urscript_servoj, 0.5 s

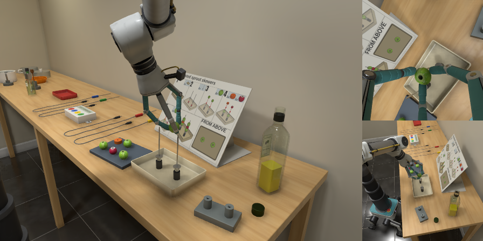R joints 118 34 -119 117 -100 54 61, 513 -23 189, 41 19 -89, -81 -37 -45, 26, tips 0 -20 199, 18 10 199, -16 9 199. Torso joints 423. Camera 288 -672 474, 33 87 -36, 93 -36 0
servoj([2.0657, 0.5928, -2.0798, 2.0334, -1.7377, 0.9412, 1.0721])
rq_move(217)
set_thumb([0.000, -0.020, 0.199])
set_index([0.018, 0.010, 0.199])
set_middle([-0.016, 0.009, 0.199])
set_torso([0.423])

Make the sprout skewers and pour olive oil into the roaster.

servoj([2.0030, 0.5782, -2.1189, 2.0069, -1.8296, 0.8916, 1.1050])
rq_move(238)
set_thumb([0.000, -0.018, 0.199])
set_index([0.013, 0.007, 0.198])
set_middle([-0.012, 0.007, 0.198])
